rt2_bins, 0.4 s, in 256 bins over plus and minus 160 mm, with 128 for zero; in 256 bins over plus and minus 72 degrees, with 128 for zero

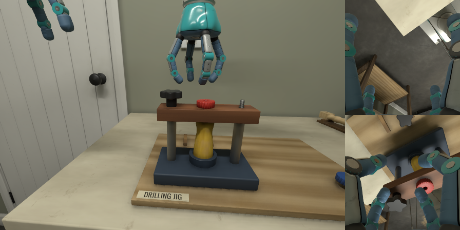R 502 -71 194, 0 -1 -100, -99 -16 0, 56, tips 0 -35 123, 35 0 123, 0 34 123, -35 0 123. L 407 196 270, 0 0 -100, 0 -100 0, 126, tips 0 73 123, 73 0 123, 0 -73 123, -73 0 123. Base. Camera 171 -5 215, 95 -5 -30, -5 -100 0

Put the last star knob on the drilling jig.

0 148 108 113 128 128 195 143 128 128 128 128 128 128 128 128 128 128 128 128 128 128 128 128 128 128 0 128 128 128 128 128 128 128 128 128 128 128 128 128 128 128
